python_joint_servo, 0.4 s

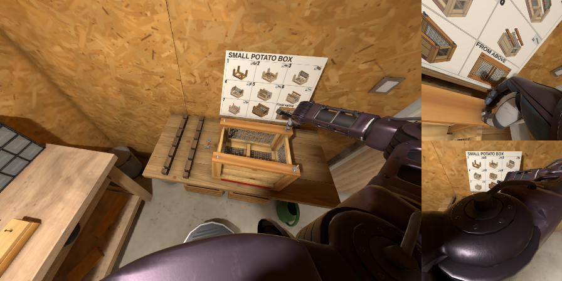R joints 79 74 -105 89 45 -56 87, 490 -477 237, 0 0 -100, 66 -75 0, 15, tips 11 24 104, 20 51 105, 6 54 106, -8 34 53, -18 34 48. Torso joints 925. Base. Head -11 54. Camera 123 -18 756, 57 -11 -81, -20 -98 0
arm.servo_j([1.386, 1.283, -1.831, 1.558, 0.786, -0.971, 1.518])
arm.gripper.move(0.015)
arm.move_thumb(0.011, 0.024, 0.104)
arm.move_index(0.020, 0.051, 0.105)
arm.move_middle(0.006, 0.054, 0.106)
arm.move_ring(-0.008, 0.034, 0.053)
arm.move_little(-0.018, 0.034, 0.048)
torso.move(0.925)
base.move(0.000, 0.000, 0.000)
head.move(-0.199, 0.950)

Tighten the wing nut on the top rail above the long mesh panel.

arm.servo_j([1.371, 1.223, -1.800, 1.520, 0.809, -1.144, 1.708])
arm.gripper.move(0.014)
arm.move_thumb(0.013, 0.025, 0.104)
arm.move_middle(0.005, 0.051, 0.105)
arm.move_ring(-0.008, 0.034, 0.054)
arm.move_little(-0.018, 0.033, 0.049)
